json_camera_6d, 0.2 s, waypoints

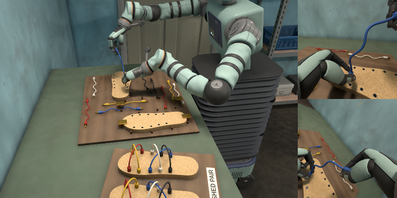R -145 -210 1130, 2 94 35, -83 21 -51, 0, tips 13 35 103, 14 44 104, 6 38 53. L -106 -84 1135, -46 32 83, 75 -36 55, 0, tips 12 -29 105, 13 -48 106, 5 -37 58. Base. Camera 632, 0 -83 -56
{"right": {"position": [-0.145, -0.210, 1.130], "rotation": [0.554, 0.283, -0.783, -0.832, 0.210, -0.513], "gripper": 0.000, "thumb": [0.013, 0.035, 0.103], "index": [0.014, 0.044, 0.104], "middle": [0.006, 0.038, 0.053]}, "left": {"position": [-0.106, -0.084, 1.135], "rotation": [-0.473, -0.877, 0.080, 0.752, -0.355, 0.555], "gripper": 0.000, "thumb": [0.012, -0.029, 0.105], "index": [0.013, -0.048, 0.106], "middle": [0.005, -0.037, 0.058]}, "base": [0.000, 0.000, 0.000]}

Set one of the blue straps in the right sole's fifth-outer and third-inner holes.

{"right": {"position": [-0.139, -0.208, 1.129], "rotation": [0.554, 0.282, -0.783, -0.832, 0.212, -0.513], "gripper": 0.000, "thumb": [0.013, 0.037, 0.102], "index": [0.014, 0.041, 0.103], "middle": [0.005, 0.037, 0.054]}, "left": {"position": [-0.099, -0.082, 1.135], "rotation": [-0.466, -0.884, 0.042, 0.752, -0.371, 0.545], "gripper": 0.000, "thumb": [0.013, -0.035, 0.103], "index": [0.014, -0.041, 0.103], "middle": [0.005, -0.037, 0.055]}, "base": [0.000, 0.000, 0.000]}
